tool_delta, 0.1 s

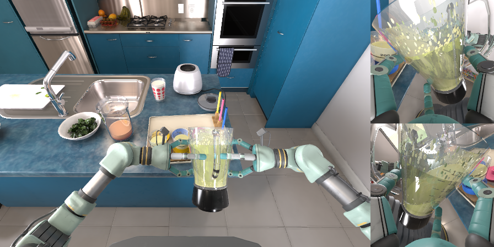R 135 497 359, -96 21 17, 27 81 52, 122, tips 0 -75 146, 55 46 144, -42 44 145. L 34 501 361, 98 19 9, 21 -81 -55, 120, tips 0 76 146, 50 -46 145, -44 -41 145. Base. Head 0 43. Camera 644, 0 69 73, 100 0 0

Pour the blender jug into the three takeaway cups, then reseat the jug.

R500491511504500501485t500508502i496483503m499481502 L503510511496501498485t500492502i500517503m500516502 B500500500
